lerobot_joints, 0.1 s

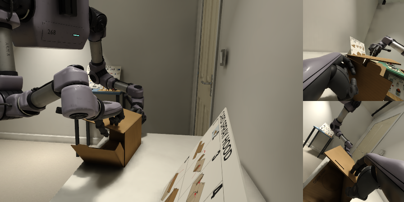R joints 6 6 108 76 -106 -69, 382 -95 147, -8 47 -88, -12 87 47, 40, tips 15 19 125, 23 73 126, 5 74 125, -11 40 66, -27 38 60. L joints -27 26 110 105 -51 -32, 292 149 85, -10 -88 -47, -93 26 -28, 0, tips 15 -35 108, 22 -58 110, 5 -44 74, -11 -40 66, -27 -37 59. Torso joints 696. Base. Camera 825 -655 385, -45 87 -20, 89 46 3
{"right_j1.pos": 6.1, "right_j2.pos": 6.4, "right_j3.pos": 108.5, "right_j4.pos": 76.5, "right_j5.pos": -105.5, "right_j6.pos": -68.7, "right_grip.pos": 41, "right_thumb_x.pos": 14.9, "right_thumb_y.pos": 19.1, "right_thumb_z.pos": 124.7, "right_index_x.pos": 22.8, "right_index_y.pos": 73.2, "right_index_z.pos": 125.5, "right_middle_x.pos": 5.0, "right_middle_y.pos": 74.3, "right_middle_z.pos": 125.2, "right_ring_x.pos": -11.3, "right_ring_y.pos": 40.0, "right_ring_z.pos": 66.4, "right_little_x.pos": -27.1, "right_little_y.pos": 37.8, "right_little_z.pos": 60.0, "left_j1.pos": -26.6, "left_j2.pos": 26.3, "left_j3.pos": 110.0, "left_j4.pos": 104.9, "left_j5.pos": -51.3, "left_j6.pos": -32.1, "left_grip.pos": 0, "left_thumb_x.pos": 15.1, "left_thumb_y.pos": -35.5, "left_thumb_z.pos": 108.1, "left_index_x.pos": 21.8, "left_index_y.pos": -57.9, "left_index_z.pos": 110.0, "left_middle_x.pos": 5.0, "left_middle_y.pos": -43.6, "left_middle_z.pos": 74.3, "left_ring_x.pos": -11.3, "left_ring_y.pos": -40.2, "left_ring_z.pos": 65.9, "left_little_x.pos": -27.0, "left_little_y.pos": -37.2, "left_little_z.pos": 59.2, "t1.pos": 696.4, "forward.pos": 0.0, "left.pos": 0.0, "turn_left.pos": 0.0}

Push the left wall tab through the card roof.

{"right_j1.pos": 6.1, "right_j2.pos": 6.3, "right_j3.pos": 108.5, "right_j4.pos": 76.1, "right_j5.pos": -105.6, "right_j6.pos": -68.8, "right_grip.pos": 41, "right_thumb_x.pos": 15.0, "right_thumb_y.pos": 18.4, "right_thumb_z.pos": 123.9, "right_index_x.pos": 23.0, "right_index_y.pos": 71.4, "right_index_z.pos": 124.8, "right_middle_x.pos": 5.0, "right_middle_y.pos": 74.3, "right_middle_z.pos": 125.2, "right_ring_x.pos": -11.3, "right_ring_y.pos": 40.2, "right_ring_z.pos": 66.8, "right_little_x.pos": -27.1, "right_little_y.pos": 37.8, "right_little_z.pos": 60.2, "left_j1.pos": -26.7, "left_j2.pos": 25.8, "left_j3.pos": 110.2, "left_j4.pos": 104.3, "left_j5.pos": -51.4, "left_j6.pos": -31.8, "left_grip.pos": 0, "left_thumb_x.pos": 15.2, "left_thumb_y.pos": -35.5, "left_thumb_z.pos": 108.1, "left_index_x.pos": 21.8, "left_index_y.pos": -58.1, "left_index_z.pos": 110.1, "left_middle_x.pos": 5.0, "left_middle_y.pos": -43.6, "left_middle_z.pos": 73.6, "left_ring_x.pos": -11.3, "left_ring_y.pos": -40.2, "left_ring_z.pos": 66.2, "left_little_x.pos": -27.2, "left_little_y.pos": -37.2, "left_little_z.pos": 59.3, "t1.pos": 696.3, "forward.pos": 0.0, "left.pos": 0.0, "turn_left.pos": 0.0}
